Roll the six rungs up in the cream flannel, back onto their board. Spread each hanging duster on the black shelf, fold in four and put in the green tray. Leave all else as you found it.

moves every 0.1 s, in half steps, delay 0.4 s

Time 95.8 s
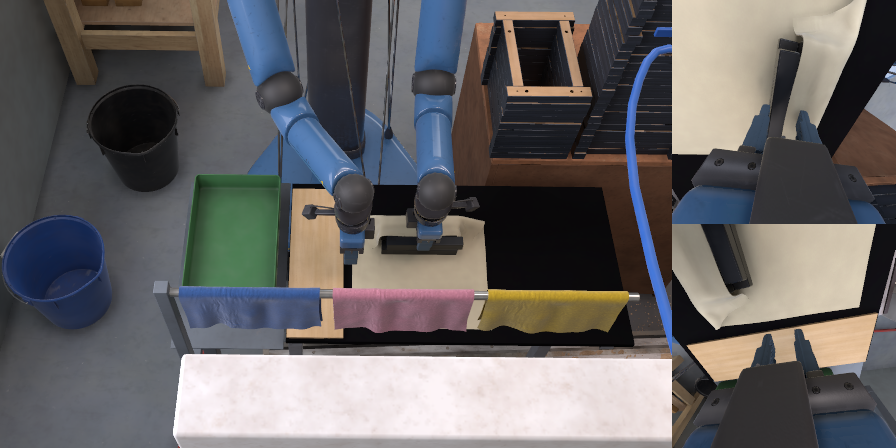C558 R513869460500600500499500400030e475818529 L554874473500599515500485599039e559827544

hold
L500504500497500500497
hold
hold
L500504500500500500500
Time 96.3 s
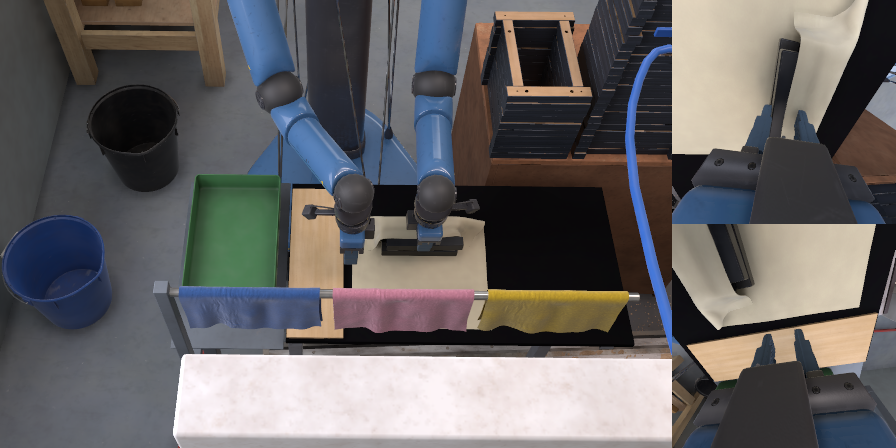C558 R513869460500600500499500400030e475818529 L554874472500599515499485599035e559826542

hold
hold
hold
hold
hold
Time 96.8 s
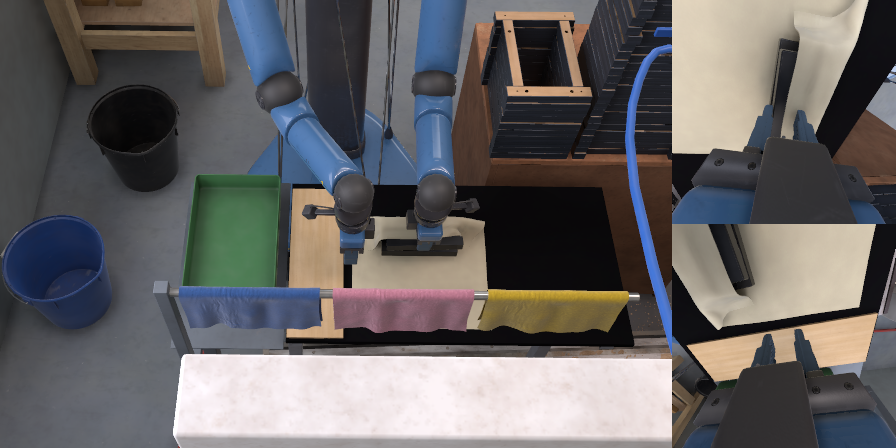C558 R513869460500600500499500400030e475818529 L554874472500599514499486599032e559827543

hold
hold
R500500497 L501500499
R503498494500500500497 L501494499
R503496492 L501486499497500500500
